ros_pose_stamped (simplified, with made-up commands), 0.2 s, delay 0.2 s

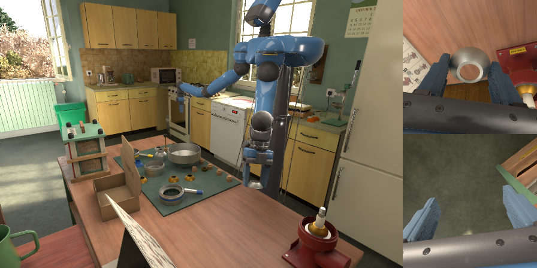R 469 -698 944, 0 0 -100, 0 100 0, 94. L 293 687 1011, 13 27 -96, -99 8 -11, 58. Base. Camera 596 1376 1453, -14 -93 -34, -99 15 2
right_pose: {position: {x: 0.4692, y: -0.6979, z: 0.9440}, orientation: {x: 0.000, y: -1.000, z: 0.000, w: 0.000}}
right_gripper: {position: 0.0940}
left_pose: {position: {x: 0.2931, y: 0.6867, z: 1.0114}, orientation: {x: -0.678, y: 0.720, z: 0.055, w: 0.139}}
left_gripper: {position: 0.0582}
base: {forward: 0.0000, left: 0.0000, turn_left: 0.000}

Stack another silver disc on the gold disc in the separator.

right_pose: {position: {x: 0.4692, y: -0.6979, z: 0.9441}, orientation: {x: 0.000, y: -1.000, z: 0.000, w: 0.000}}
left_pose: {position: {x: 0.2208, y: 0.7552, z: 1.0183}, orientation: {x: -0.678, y: 0.727, z: 0.060, w: 0.095}}
left_gripper: {position: 0.0496}
